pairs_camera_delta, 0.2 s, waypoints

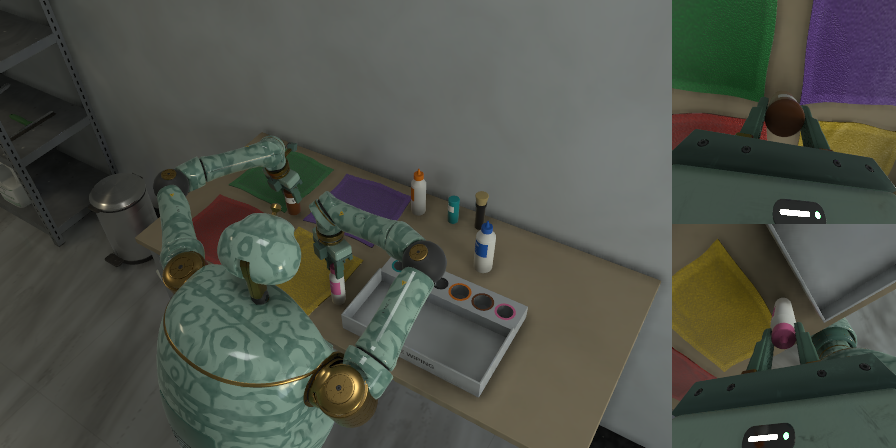R -2 117 1658, 8 71 70, 55 56 -63, 29. L -135 -88 1965, 24 55 80, 73 44 -52, 43. Base. Camera 1379, -8 -71 -70

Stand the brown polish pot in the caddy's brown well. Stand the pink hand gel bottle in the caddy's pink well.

R: position x=-1 y=-16 z=-14 rotation rx=+0.1 ry=+0.1 rz=+0.0 grip=-4 | L: position x=-1 y=-8 z=-27 rotation rx=+0.1 ry=+1.1 rz=+1.1 grip=-4
